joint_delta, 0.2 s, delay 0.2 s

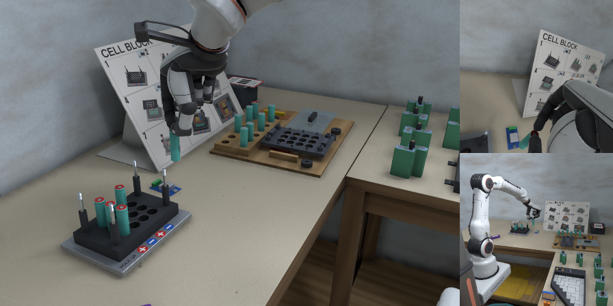R joints 3 8 105 -37 39 42, 682 -67 146, 8 9 -99, 81 -58 1, 2, tips 24 50 155, 26 82 157, 9 64 89, -14 61 79, -31 59 72. Torso joints 395. Base. Camera 173 497 469, 51 -74 -44, -83 -56 0

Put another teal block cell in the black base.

R385507509410544644498t501508497i501492496m500500500r500500500l501500500 B500500500
